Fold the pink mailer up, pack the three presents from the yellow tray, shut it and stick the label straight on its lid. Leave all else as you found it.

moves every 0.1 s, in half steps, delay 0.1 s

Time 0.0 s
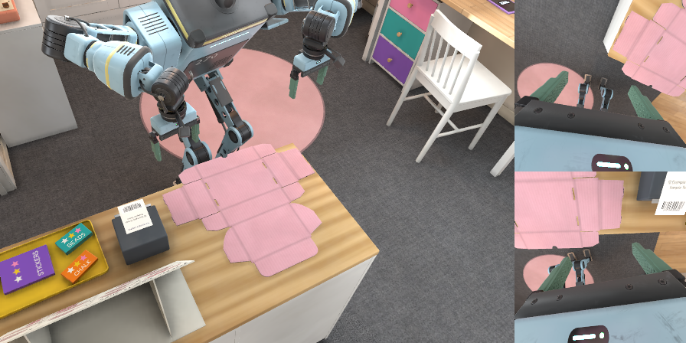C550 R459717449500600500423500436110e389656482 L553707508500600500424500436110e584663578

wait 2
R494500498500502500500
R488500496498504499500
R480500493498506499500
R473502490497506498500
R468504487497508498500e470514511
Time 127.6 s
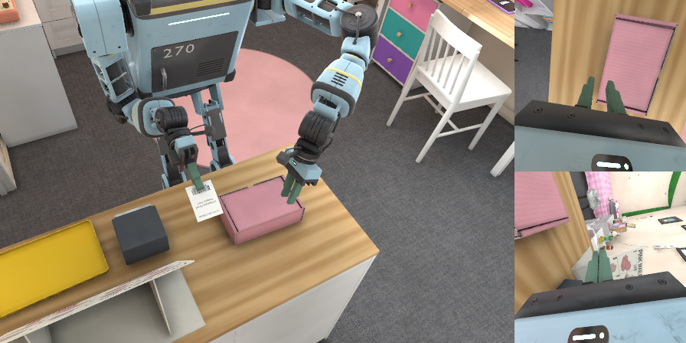C550 R483718417541534415515406470000e408734509 L536727416478592468458521588022e577646498

R580510546508500503500e522502456
R580512543508500503500e533498462
R578516542509500504500e541496468
R579520540511498505500e547494462
R581522534511498505500e552490456
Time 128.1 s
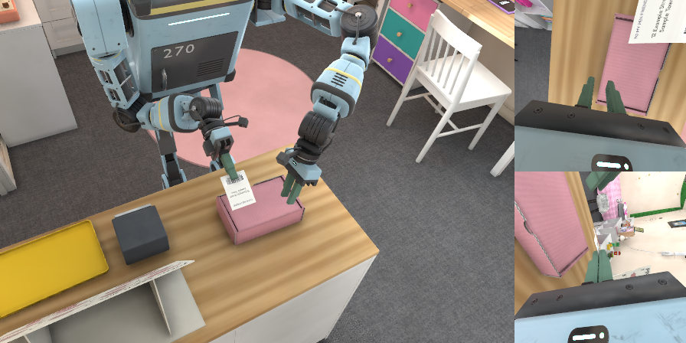C550 R503721427540541418518409463000e418734499 L536726416478592468457521588022e577646498

R582526530513500507500e557486452
R562518520509500504500e544486460
R526508509e517494480
hold
R500500500
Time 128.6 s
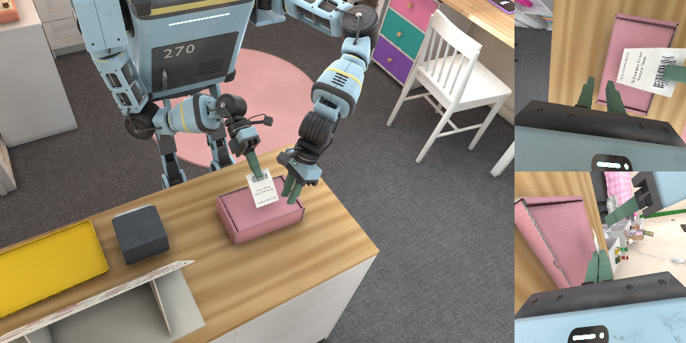C550 R516725431538547420520412458000e426731491 L536726416478592468458521588022e577646498

hold
hold
R501520491
R504548478500502500500
R503558482
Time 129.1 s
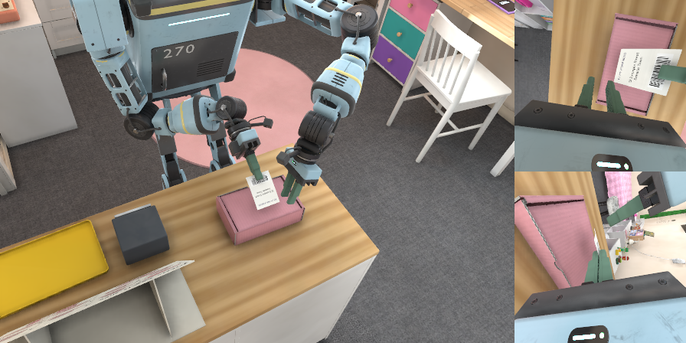C550 R516730429538547420520412458000e425731491 L536726416478592468457521588022e577646498

R497548500
R495538511 L465530490502500501500
R496524509 L411574473505500504500e437544440
R498516503 L408586473505500504500
L452562485
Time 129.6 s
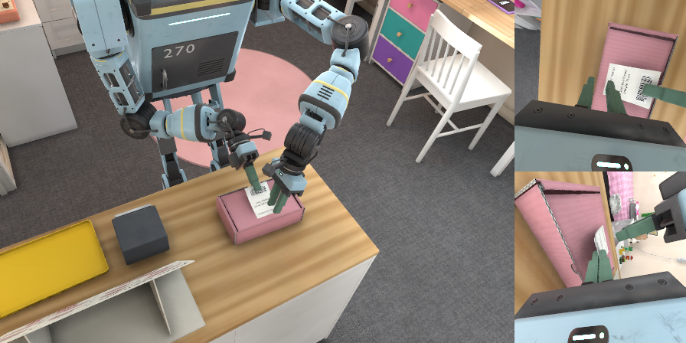C550 R515739430537547420520412458000e422732492 L523739412476593471457517589022e568654489

L492532497
R502496501500500500513
R493492520
R479484546 L502510501501500498500
R466472567 L504502498501500498500
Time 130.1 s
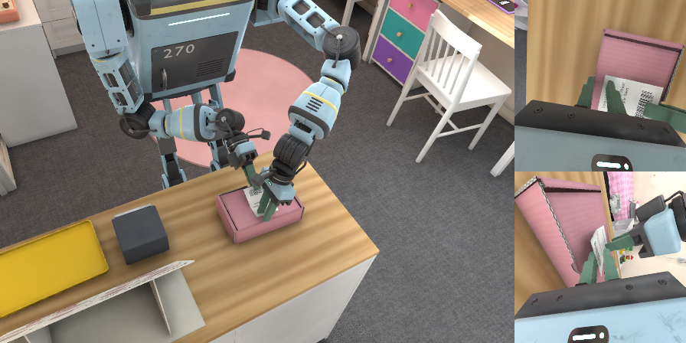C550 R513738434538547420520412458013e420733495 L521742411476592470457517589022e566656488

R461462568500500500509e471506533 L502488501503500500500
R457462556e468504517 L485486534509500504500
R453470540500502500508e465504511 L460494582517500507500
R462482525 L462512583517500507500
R484492508 L481522540511500505500
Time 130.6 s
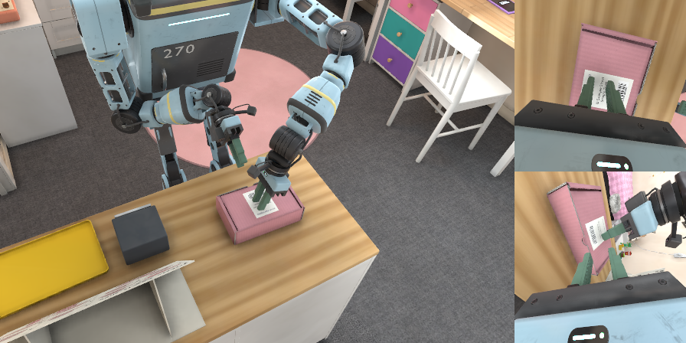C550 R502729448537547420520412458030e412734501 L515742425472594480456506590022e570653491

L496524509
L500512500
hold
R500500500
hold
R488498479511500505500 L500494500e498490499
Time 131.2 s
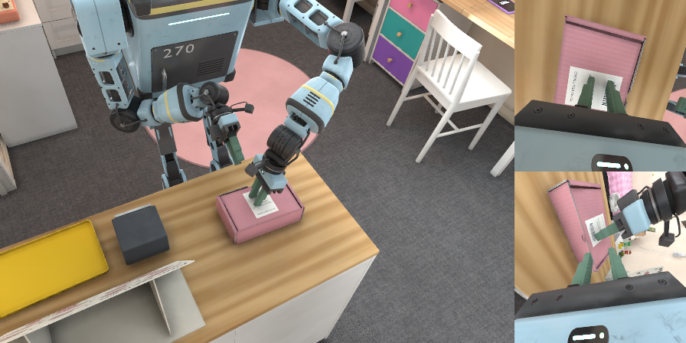C550 R502729448537547420520412458030e411734501 L515743425471594482456504590022e570655491

R469494448528500513520 L500470500498500499500e503472502
R458490428535500516500 L516444522e528452526
R455492426538500520530 L547436564498502499522e561442559
R457492430538500520500 L568434591498502499500e579438589
R459490431538500520526 L568434596498500499540e575448601
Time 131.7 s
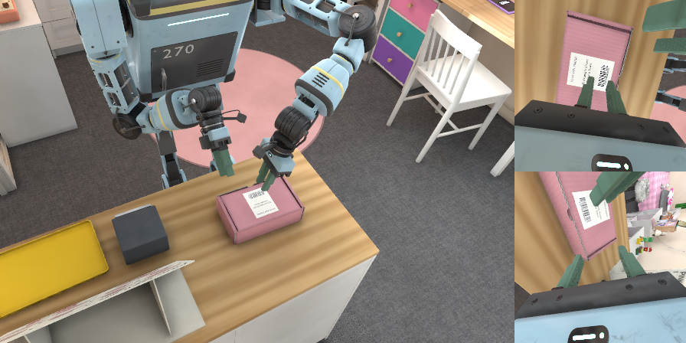C550 R492727431529574439532433433070e419733490 L523730437472594480457506590038e580643502

R467492447528502516500 L568432596498500499540e568454611
R485496477 L567436595500500500538e561462621
L549452572
R500498503500500500500 L521476535
hold
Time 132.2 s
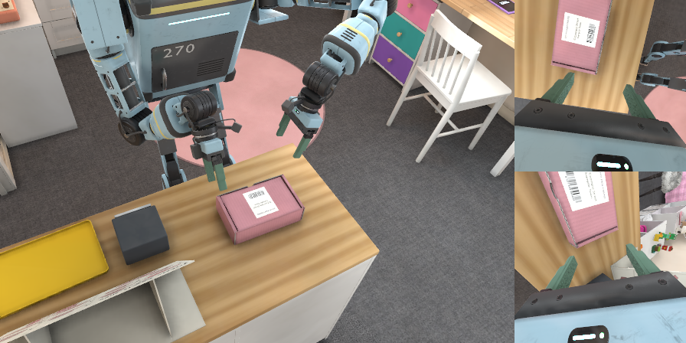C550 R487726425524583449535444425090e424730483 L537716457472594479456507590090e593634526

R500502497
L501500498500500500500
hold
hold
hold
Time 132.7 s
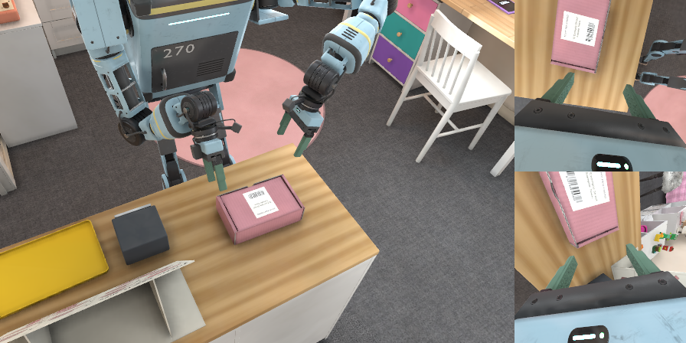C550 R487726425524583449535444425090e424730483 L537716456472594479457507590090e593635526

R500500500
hold
hold
hold
hold
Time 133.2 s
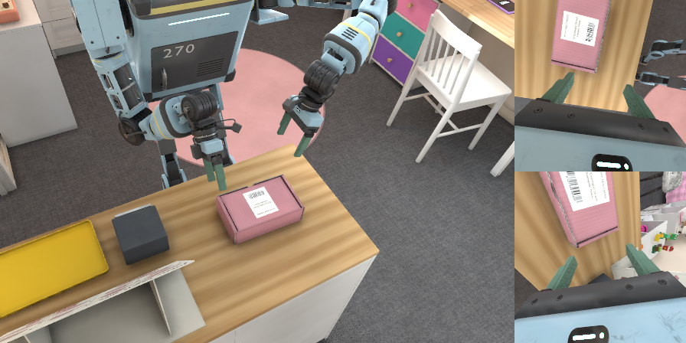C550 R487726425524583449535444425090e424730483 L537716456472594479456507590090e593635526

hold
hold
hold
hold
hold
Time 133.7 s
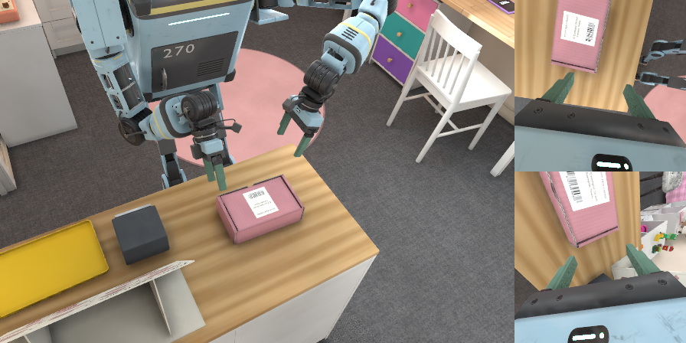C550 R487726425524583449535444425090e424730483 L537716456472594479456507590090e593635526

done
